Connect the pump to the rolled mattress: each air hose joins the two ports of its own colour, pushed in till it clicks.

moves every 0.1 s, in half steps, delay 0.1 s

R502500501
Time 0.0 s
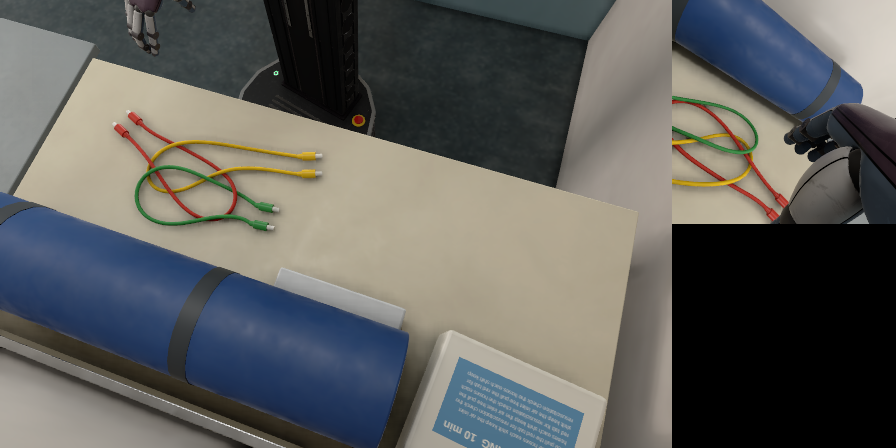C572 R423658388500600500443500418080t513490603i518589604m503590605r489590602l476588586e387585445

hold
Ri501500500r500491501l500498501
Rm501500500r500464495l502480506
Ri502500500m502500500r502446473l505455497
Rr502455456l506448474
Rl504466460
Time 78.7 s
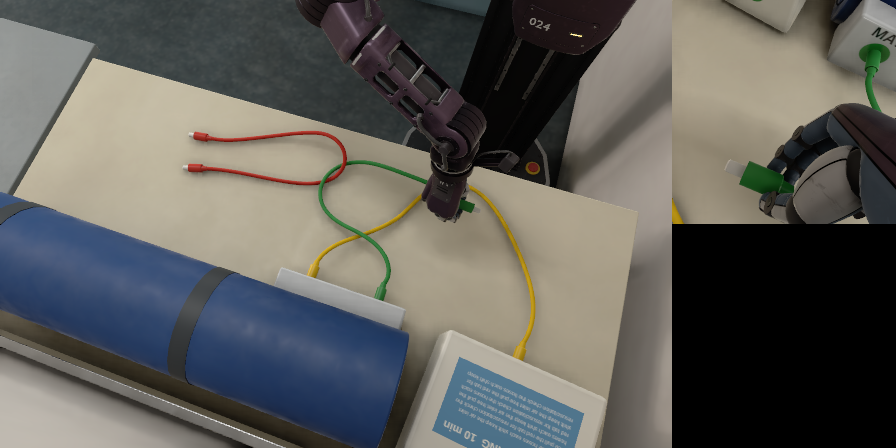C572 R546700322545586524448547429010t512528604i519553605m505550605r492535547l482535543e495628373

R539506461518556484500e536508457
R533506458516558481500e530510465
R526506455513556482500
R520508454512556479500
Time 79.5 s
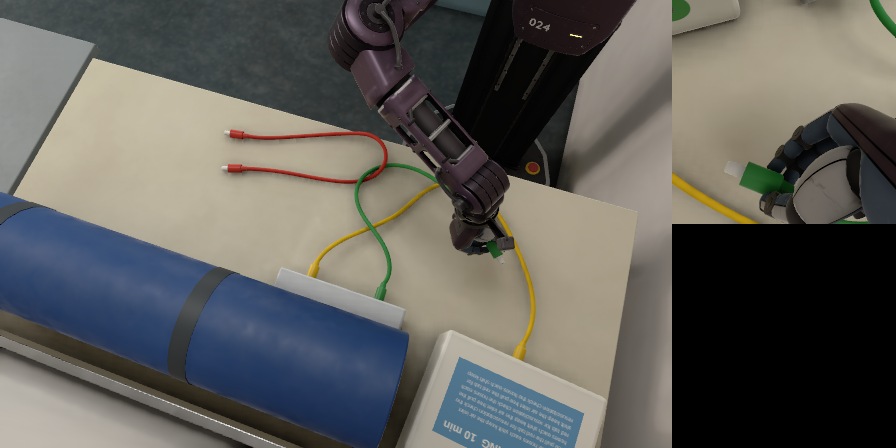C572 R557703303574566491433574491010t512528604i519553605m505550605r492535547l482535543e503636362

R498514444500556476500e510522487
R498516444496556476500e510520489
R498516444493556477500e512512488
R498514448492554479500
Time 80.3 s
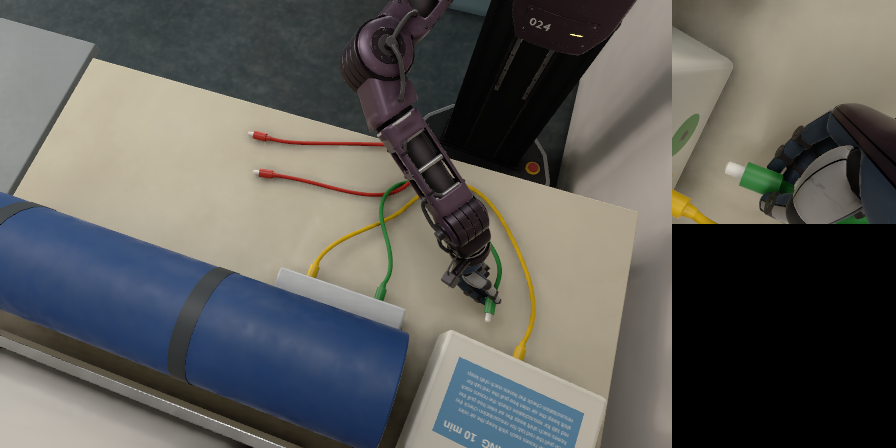C572 R555708280566542438465591524010t512528604i519553605m505550605r492535547l482535543e507643358

hold
R502500501
hold
hold
R503506495500504500500
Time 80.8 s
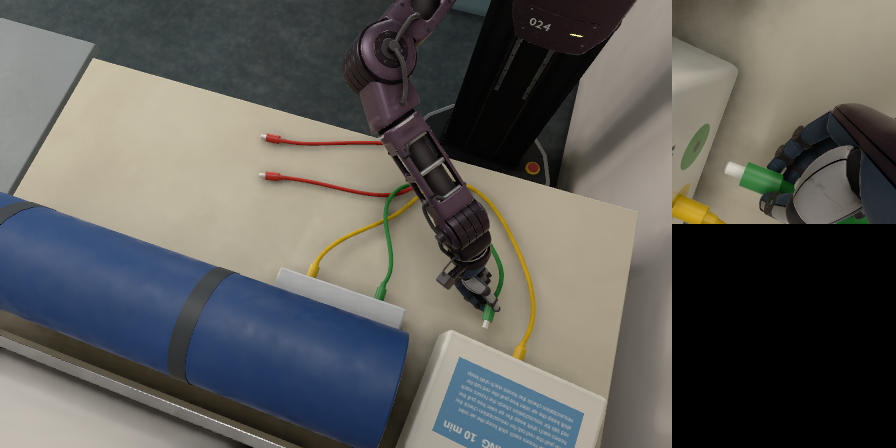C572 R555708279564540434468592524010t512528604i519553605m505550605r492535547l482535543e508643357

R503512488500508500500
R503516479500510500500
R500514476500510500500
R497510474
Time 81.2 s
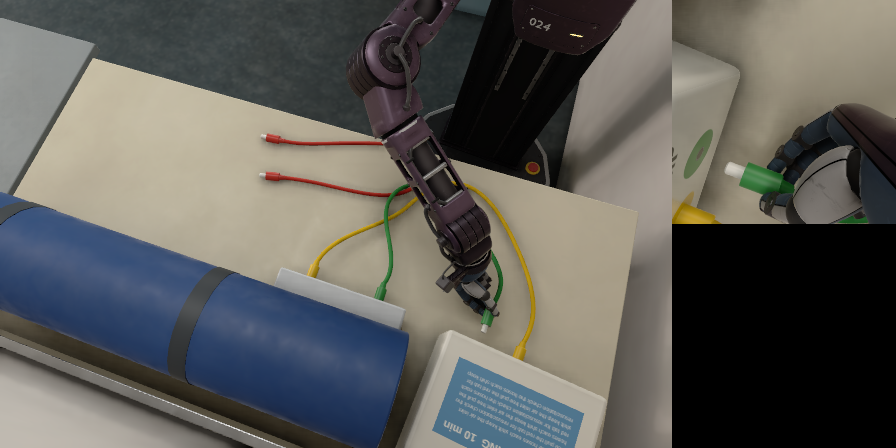C572 R555711276561540431469592526010t512528604i519553605m505550605r492535547l482535543e510645355

R494504480
R496500485
R496498489
R498498490
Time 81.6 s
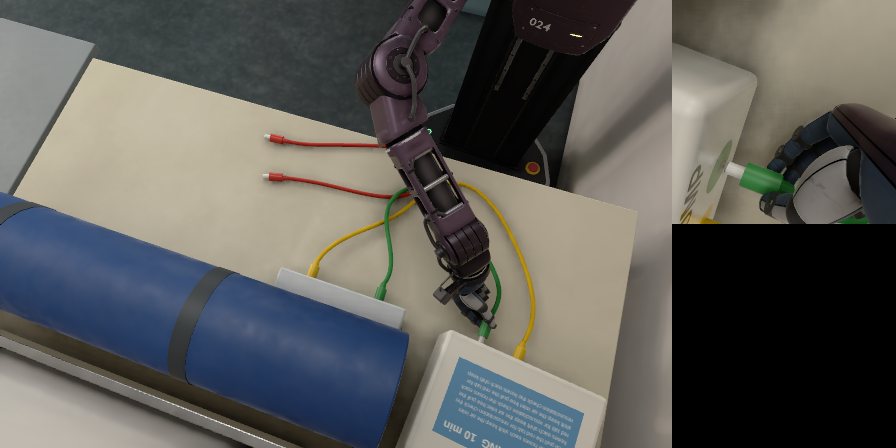C572 R553712272559540430470592526010t512528604i519553605m505550605r492535547l482535543e512648354

R497500492
R497500492
R498498490
hold
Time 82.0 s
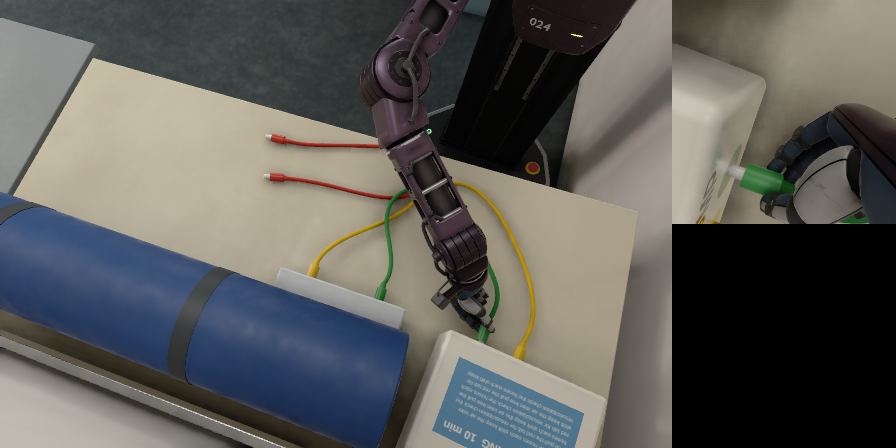C572 R553712270559540430470591526010t511528604i519552605m505550605r492535547l482535543e513649354

hold
hold
R501498494t504524490i499488496m500489495r500501500
R498496490t504525489
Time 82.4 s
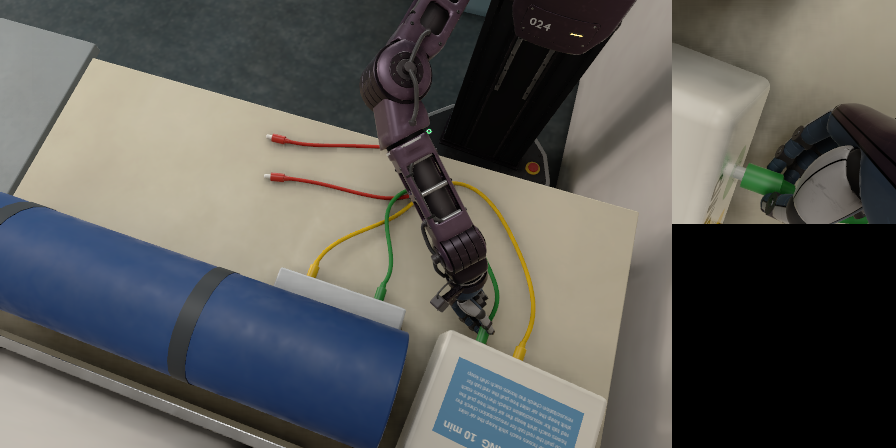C572 R552712270559540430470591527010t511528604i519552605m505550605r492535547l482535543e514649353

R499496488
R497494488499502502500t504525489i499487496m499488494
R498494486504502511500
R498492486508502520500
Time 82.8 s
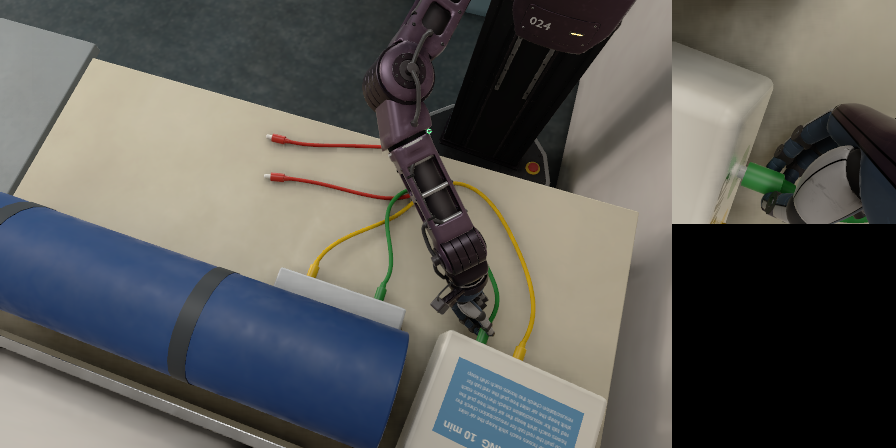C572 R552711269558542431468590528009t511529604i520553605m504550605r492536547l482535542e515649352

R500492487510500525500
R500492487509500527500
R500494487509500527500
R501494485509502527500
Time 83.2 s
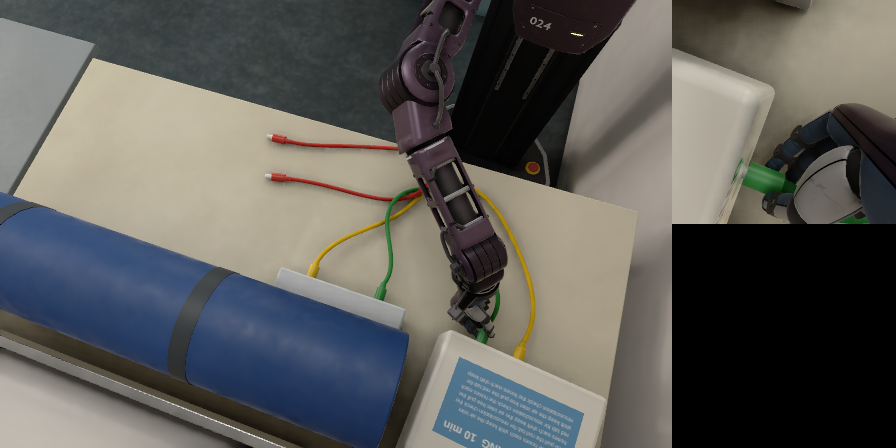C572 R552711268550557435453581535009t511530604i521553606m504550605r492536547l482535542e522646349

R501494485509502527500
R502494486509500527500
R502494486509500527500
R501494485510500525500
